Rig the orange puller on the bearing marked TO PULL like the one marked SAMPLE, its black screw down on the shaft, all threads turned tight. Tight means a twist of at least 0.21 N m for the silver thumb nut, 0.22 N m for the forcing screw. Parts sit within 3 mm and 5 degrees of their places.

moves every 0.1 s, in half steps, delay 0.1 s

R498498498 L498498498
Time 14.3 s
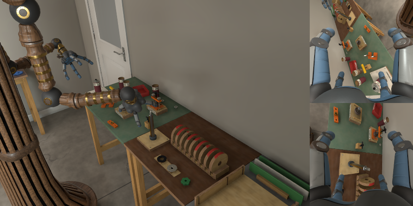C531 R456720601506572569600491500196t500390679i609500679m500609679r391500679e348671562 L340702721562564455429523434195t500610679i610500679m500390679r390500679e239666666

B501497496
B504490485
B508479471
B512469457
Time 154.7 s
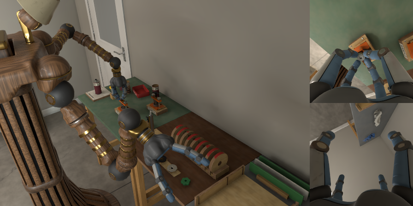C531 R513679416566557452555419479196t500390679i609500679m500609679r391500679e439733484 L414753702500600500566500575024t500522677i522495677m495478678r479505677e329629732

L500482498500482500500t500506500i506501500m501494500r493499500e506492497
L509474491500496500500t500513501i513503501m503487501r486497501
L519464477500496500500t500512502i513503502m504486501r485496502
L538470455500492500500t500509501i510503501
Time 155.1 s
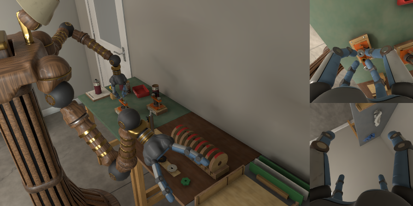C531 R513679416566557452555419479196t500390679i609500679m500609679r391500679e440733484 L416747699501600500553499585046t500534678i533498678m497468678r468503678e330626731

L558484434500488500500i505502501m502495501r494498501e582506493
L569494425500488500500e594512492
L569498425500488500500m501499500r499499500e593518488
L567504425500486500500e593522484
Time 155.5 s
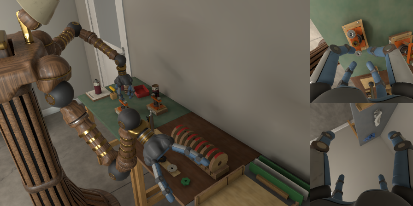C531 R513679416566557452555419479196t500390679i609500679m500609679r391500679e439733485 L428745686500600500546500589055t500537678i537500679m499463679r462501679e343627730

L567506425500486500500e596526477
L567508427500486500500e593526474
L567510427500486498500e591528468
L567512427500488498500e588530464
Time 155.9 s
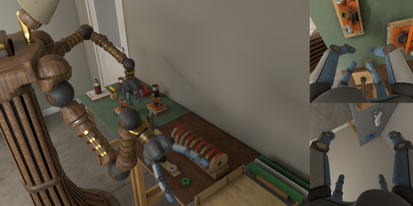C531 R513679416566557452555419479196t500390679i609500679m500609679r391500679e439733485 L444747669500600500535500594055t500537678i537500679m500463679r463500679e364632725

L565516427500488498500e586532461
L565520429500486498500e583532457
L562526431500486498500e579540453
Re502502500 L553530441500488498500e567538455
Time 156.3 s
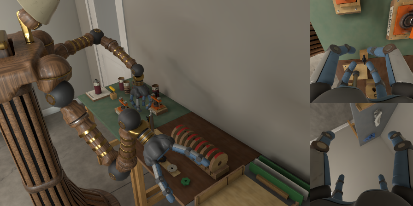C531 R513680415566557452555419479196t500390679i609500679m500609679r391500679e439733484 L461752651500600500524500597055t500538678i537500679m500463679r463500679e388640713

L540534452500490498500e553534461
L523528473500494498500
L507522489500496498500
L500512498
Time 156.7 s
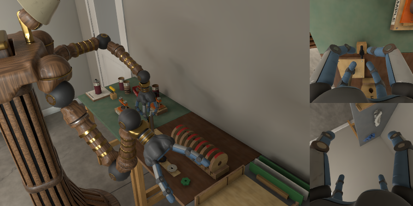C531 R513680415566557452555419479196t500390679i609500679m500609679r391500679e439733484 L467759644500600501519499598055t500538678i537500679m500463679r463500679e396645707

hold
L498498500
hold
Lt500498500i497500500m500502500r502500500
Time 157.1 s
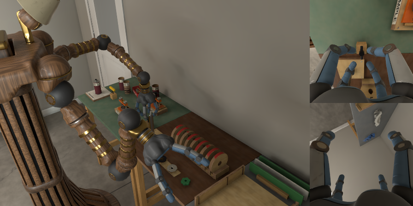C531 R513680415566557452555419479196t500390679i609500679m500609679r391500679e439733484 L467760643500600500518499598055t500537678i537500679m500463679r463500679e396646707

L498502502498500500500t500496500i495500500m500504500r504500500
L498508502i495500500m500504500r504500500
L498516502t500496500i495500500m500504500r505500500
L498522502t500496500i495500500m500504500r505500500
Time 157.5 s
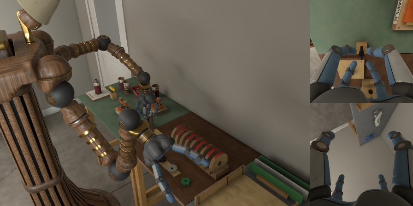C531 R513680415566557452555419479196t500390679i609500679m500609679r391500679e439733484 L467761643500600500518500598048t500534678i533500679m500466679r466500679e396647707

L498524502t500496500i495500500m500504500r505500500
L496522501t500496500i495500500m500504500r505500500
L496518501t500496500i495500500m500505500r505500500e507510493
L498512500t500496500i494500500m500505500r505500500
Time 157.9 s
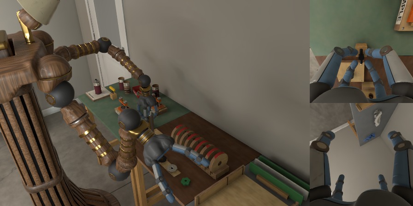C531 R513680415566557452555419479196t500390679i609500679m500609679r391500679e439733484 L467767643500600500518500598038t500529678i527500679m500471679r472500679e396651707

L498504500t500496501i494500500m500505500r505500500
Lt500496501i494500500m500505500r505500500
Lt500495500i494500500m500505500r505500500
Lt500494500i494500500m500505500r505500500
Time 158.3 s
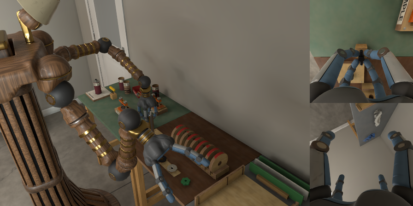C531 R513680415566557452555419479196t500390679i609500679m500609679r391500679e439733484 L467768644500600500518500598027t500523679i521500679m500476679r478500679e397652706

Lt500494500i494500500m500505500r506500500
Lt500494500i498500499m500505500r506500500
Lt500500499m500506499r501500499
Lt500495497i491501496m500506497r507500496
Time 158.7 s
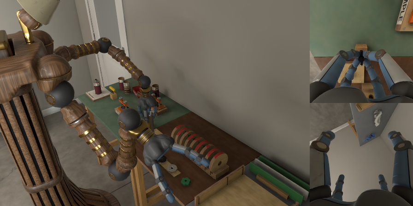C531 R513680415566557452555419479196t500390679i609500679m500609679r391500679e439733484 L467768644500600500518500598018t500518680i518499680m500481680r481500680e397652706

Lt500490494i482501491m500513492r515499491
Lt500484492i475501486m500519488r522499487
Lt500484491i475501485m500521487r524499486
Lr523499486
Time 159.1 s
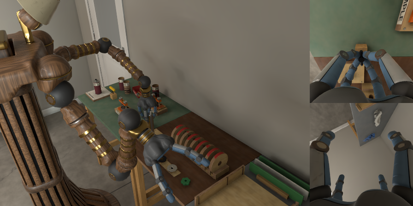C531 R513680415566557452555419479196t500390679i609500679m500609679r391500679e439733484 L467768644500600500518500598014t500517679i516499680m499483678r483501679e397652706

hold
L496496501
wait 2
L498498502
hold
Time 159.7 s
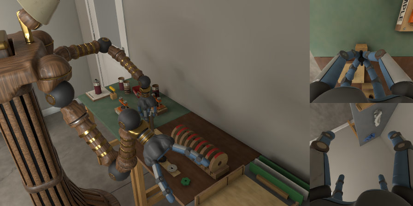C531 R513680415566557452555419479196t500390679i609500679m500609679r391500679e439733484 L467768644500600500518500598014t500517679i516499680m499483678r483501679e397651706

L498494500
L498488500
L496476501
L496462501
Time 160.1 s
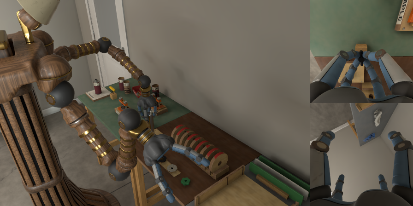C531 R513680415566557452555419479196t500390679i609500679m500609679r391500679e439733484 L467767644500600500518500598014t500517679i516499680m499483678r483501679e396651706

L496448502500498500500e500470502
L497436504500496500500i476503485m501520487r523498486e495460507
L486424514500492500500e482454514
L467420528498486502500e463452527
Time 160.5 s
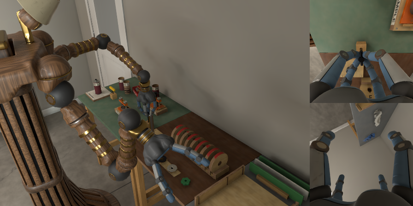C531 R513680415566557452555419479196t500390679i609500679m500609679r391500679e439733484 L467754644501600500516500599014t500517679i516499680m500483678r483501679e393641709

L454424546498482500500e446450535
L439440560500480500500e431458541
L432452567500480500500e421466543
L430462570498480502500e418470539
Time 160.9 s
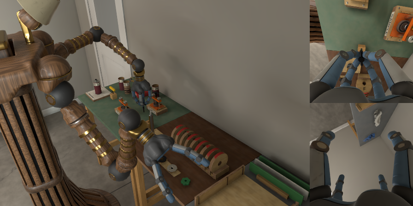C531 R513679415566557452555419479196t500390679i609500679m500609679r391500679e439733484 L456739655501600500502500600014t500517679i516499680m500483678r483501679e377630719

L428470570498480502500e414470535
L427476572500482502500e411476532
L425482574500482502500e409480528
L425488574500480502500e406480524
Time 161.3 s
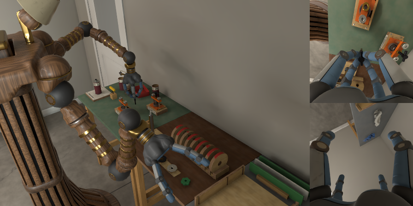C531 R513680415566557452555419479196t500390679i609500679m500609679r391500679e439733484 L443733669500600499489501599014t500517679i516499680m500483678r483501679e362625725

L425494574500480500500e408486518
L425500574500480500500e409490514
L432508567500482502500
L446518551500486502500
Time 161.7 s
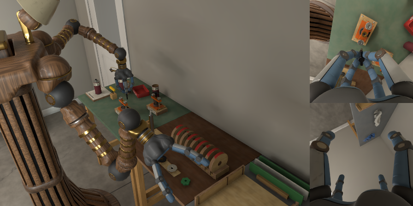C531 R513679415566557452555419479196t500390679i609500679m500609679r391500679e439733484 L427732686501600499474501596014t500517679i516499680m500483678r483501679e340621730

L466524533500490500500
L486518514
L496510501
hold
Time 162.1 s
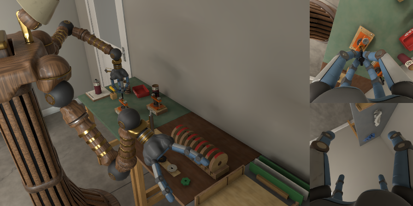C531 R513679416566557452555419479196t500390679i609500679m500609679r391500679e439733484 L419736694501600499466501594014t500517679i516499680m500483678r483501679e330624731

hold
hold
hold
L496500501
L496502499502500502500
